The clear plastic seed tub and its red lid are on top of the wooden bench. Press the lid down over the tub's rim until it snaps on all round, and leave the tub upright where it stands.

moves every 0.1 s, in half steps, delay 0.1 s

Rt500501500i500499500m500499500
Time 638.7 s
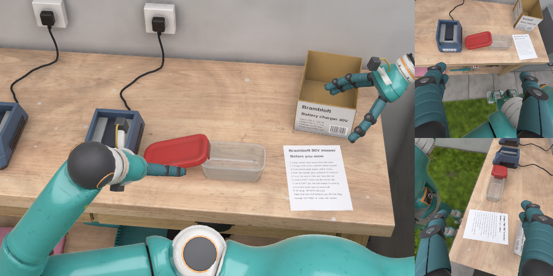C547 R575731485424565491484496599126t500425646i512574647m488574647e661741451 L470718433522576562597489478126t500575645i512426647m488426647e417734381

R474506504499502498500t500505500i500495500m500495500
R435518510498506493500
R410524514498508491500t500504500i500496500m500496500
R403526514498508491500t500504500i500496500m500496500
R406524513498510491500
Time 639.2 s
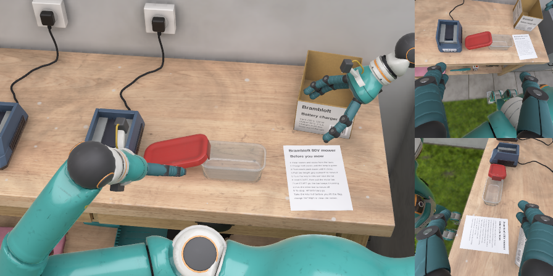C547 R558736487428569493489499599118t500432646i512567647m488567647e650740458 L470718433522576561597489478126t500575645i512426647m488426647e417734381

R408524513498510491500t500503501i500498501m500498501
R407526515498508491500t500512503i500491502m500491502
R405526515498508493500t500502500i500498500m500498500
R407524515498510491500t500508501i500493501m500493501e427480520
R407524515498510491500t500495498i500504498m500504498e421478517
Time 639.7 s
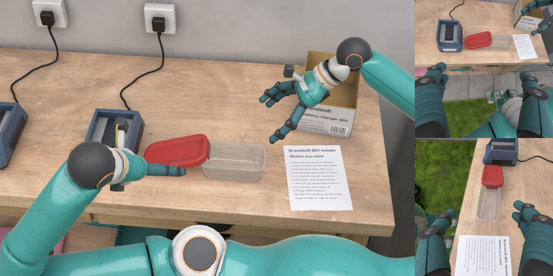C547 R532743492434575497497502600104t500439647i512561648m488561648e630736466 L470718433522576561597489478126t500575645i512426647m488426647e417734381

R406524513498510491500t500495498e418482512
R406526513498510491500t500494498
R414524515498508493500
R422520513500508494500i500501500m500501500
R442516510500506494500
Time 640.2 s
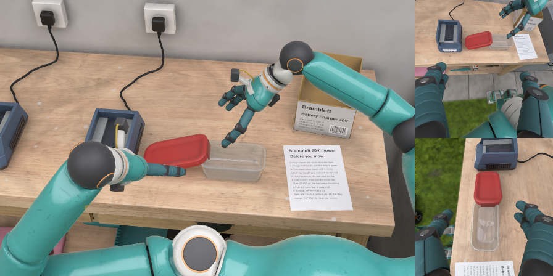C547 R508749496440580500506505600113t500434645i512565646m488565646e606732468 L470718433522576561597489478126t500575645i512426647m488426647e417734381

R462510504
R481506503500502500500
R491502502500502500500
hold
hold
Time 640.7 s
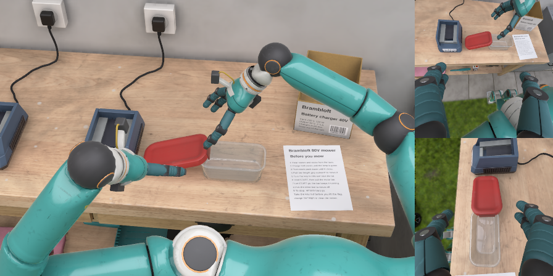C547 R502751497441581500507505600114t500434645i512565647m488565647e599731467 L470718433522576561597489478126t500575645i512426647m488426647e417734381

R494504500501500498500
R464528505500500492500
R432552509500500485500
R425554509498500483500
R436546508500500484500
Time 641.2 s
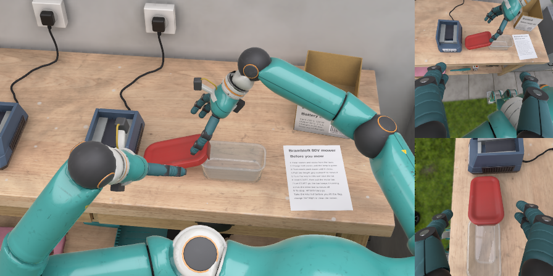C547 R491760498449586499508506600114t500434645i512565647m488565647e582731463 L469718433522576561597489478126t500575645i512426647m488426647e417734381

R447546507502500486500
R458554503501500490500
R468560502502500492500
R483560502
R494552498
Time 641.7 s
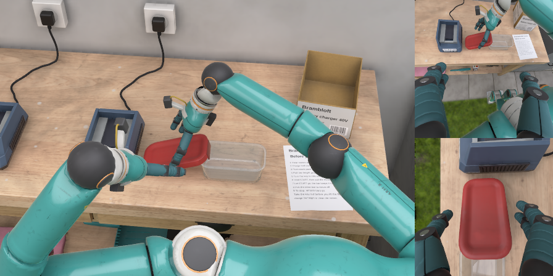C547 R481775499457590499508505600114t500434645i512565647m488565647e563734453 L469718433522576561597489478126t500575645i512426647m488426647e417734381

R500530500
hold
hold
hold
Rt500506500i500495500m500495500
R500500500t500513500i500488500m500488500
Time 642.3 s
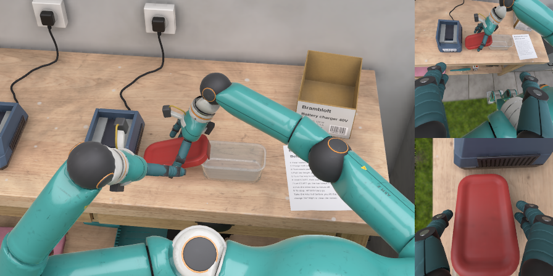C547 R481779499457590499508504600113t500434645i512565647m488565647e564737454 L470718433522576561597489478126t500575645i512426647m488426647e417734381

Ri500488500m500488500
Rt500508500i500488500m500488500
Rt500496500i500499500m500499500
Rt500506502i500492501m500493501
Rt500520502i500485501m500486501
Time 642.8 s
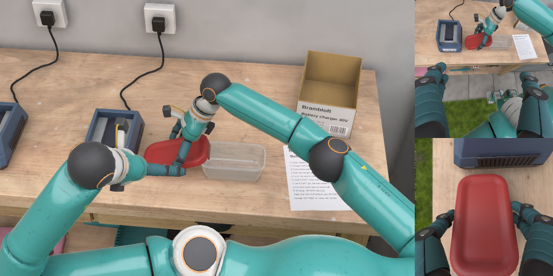C547 R481779499457590499508504600096t500441645i512554646m488554646e564737454 L470718433522576561597489478126t500575645i512426647m488426647e417734381

Rt500529500i500479500m500480500
R500494500
R502464501499502504500t500531497i500475498m500476498
R506436500498502508500
R523434500497502510500e555472527
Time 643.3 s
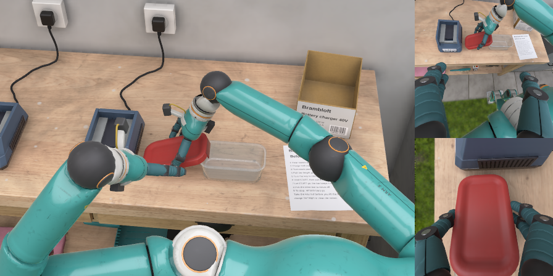C547 R481773499455589499509505599091t500445646i512553647m488552647e566734455 L470718433522576561597489478126t500575645i512426647m488426647e417734381

R540448496497502512500t500530498i500475499m500477499
R561472495496502514500
R576492493498502516500
R587504490498504516500
R592506489496504515500
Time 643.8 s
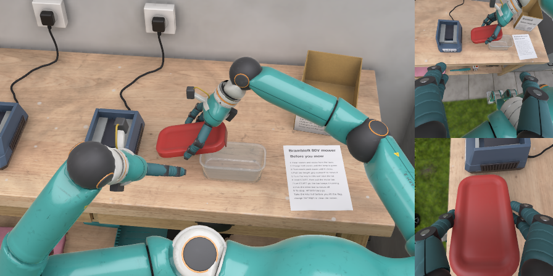C547 R496764497444583500510507599091t500444646i512553646m488551647e597737467 L470718433522576561597489478126t500575645i512426647m488426647e417734381

R585504489496502515500
R577504491496502514500e597530502
R553508493497500510500
R528512497
R510510501498500499500
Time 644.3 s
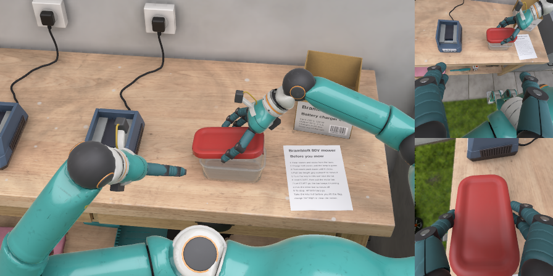C547 R515766495435576500512510599091t500444646i512553646m488551647e619745468 L470718433522576562597489478126t500575645i512426647m488426647e417734381

R502504501
R500502500
hold
hold
R502514501497500503500
R501524502496500507500
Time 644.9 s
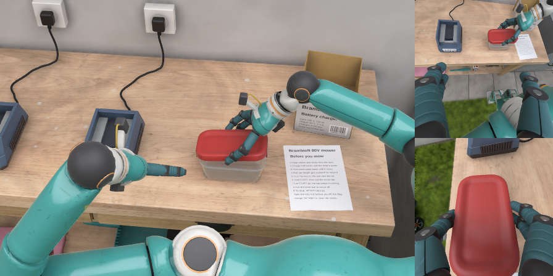C547 R516767495435576499512511599091t500444646i512553646m488551647e619747468 L470718433522576562597489478126t500575645i512426647m488426647e417734381

R501526502
R500520500
R499510496
R500504494
R501502496
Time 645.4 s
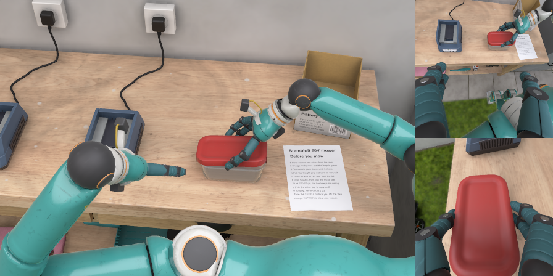C547 R516772495433574498511513598091t500444646i512553646m488551647e621750468 L470718433522576561597489478126t500575645i512426647m488426647e417734381

R503500497
R503500497
R504502499501500502500
R504504499507500504500
R502508499513500505500
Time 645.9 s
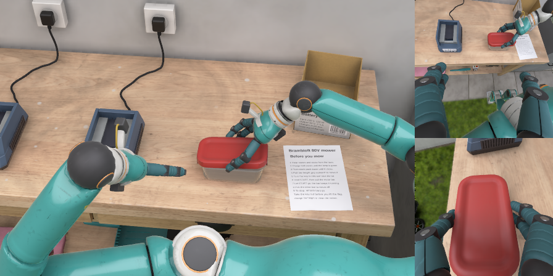C547 R516773494432573498511513599091t500444646i512553646m488551647e622751468 L470718433522576561597489478126t500575645i512426647m488426647e417734381

R501514496514500508500
R501518496513500507500
R501510498507500504500
R500504500
hold
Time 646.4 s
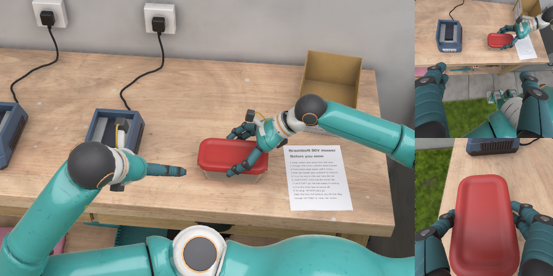C547 R517775493428569506511502599091t500444646i512553646m488551647e626755467 L470718433522576562597489478126t500575645i512426647m488426647e417734381

hold
R500508500
R500512500
R500516500
R500518500
R500518500501498498500
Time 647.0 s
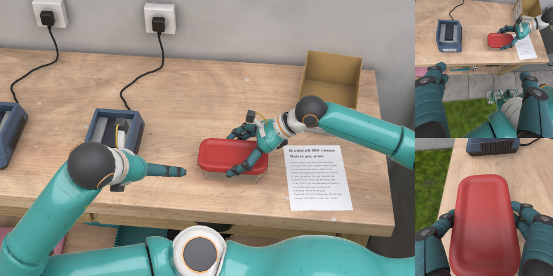C547 R517776493428569506511502599090t500445646i512553646m488551647e627756466 L470718433522576562597489478126t500575645i512426647m488426647e417734381

R500514500
R500506500
R500496500
R500488500
R500484500
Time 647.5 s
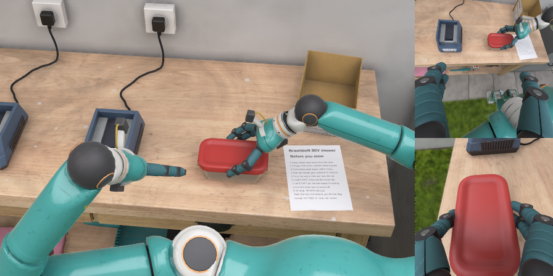C547 R517775494428570506510502599090t500445646i512553646m488551647e626755467 L470718433522576561597489478126t500575645i512426647m488426647e417734381

R500488500
R500494500
hold
hold
R500510500e504496499
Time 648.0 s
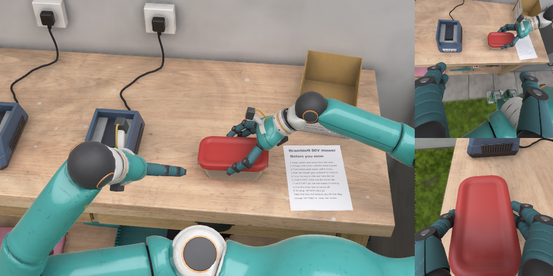C547 R517774493428570506510502599090t500445646i512553646m488551647e626754467 L470718433522576561597489478126t500575645i512426647m488426647e417734381

R500518500t500521500i500480500m500483500e504502499
R500512500t500507500i500493500m500494500
Rt500499500i500501500m500501500
Rt500498500i500502500m500502500
Rt500498500i500503500m500503500
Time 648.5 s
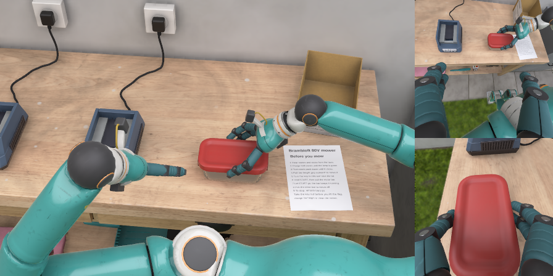C547 R517776494428569506510502599095t500442645i512555646m488553647e627754467 L470718433522576562597489478126t500575645i512426647m488426647e417734381

Rt500497500i500504500m500504500
Ri500504500m500506500
Rt500499500i500502500
Rm500502500
hold
R502496501t500497500i500503500m500503500
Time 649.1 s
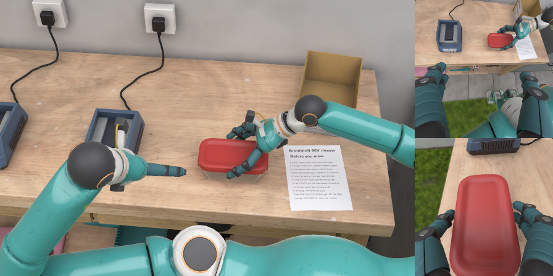C547 R517776493428570506510502599102t500440645i512559646m488559647e626754467 L470718433522576561597489478126t500575645i512426647m488426647e417734381

R511472499t500489500i500512500m500511500
R523444498t500486500i500514500m500514500
R538426497i500511500
R549418496m500505500
R555416496
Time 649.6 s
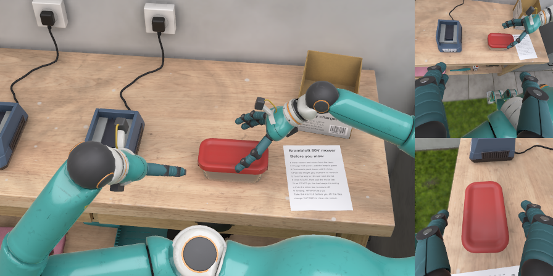C547 R524761493428569506510502599126t500425645i512574646m488574647e632747466 L470718433522576561597489478126t500575645i512426647m488426647e417734381

R550422497
R532452498
hold
hold
hold
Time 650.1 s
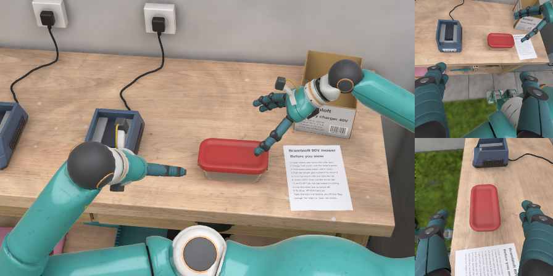C547 R532750492428569506510502599126t500425645i512574646m488574647e636742465 L470718433522576561597489478126t500575645i512426647m488426647e417734381

R500500500
hold
hold
hold
hold
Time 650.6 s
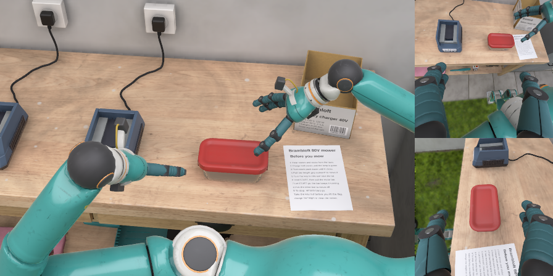C547 R532750492428569506510502599126t500425645i512574646m488574647e636742465 L470718433522576561597489478126t500575645i512426647m488426647e417734381

hold
hold
hold
hold
hold
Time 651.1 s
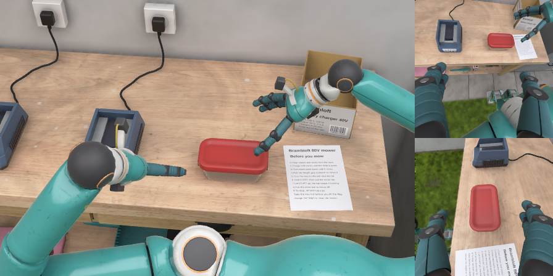C547 R532750492428569506510502599126t500425645i512574646m488574647e636742465 L470718433522576561597489478126t500575645i512426647m488426647e417734381

done
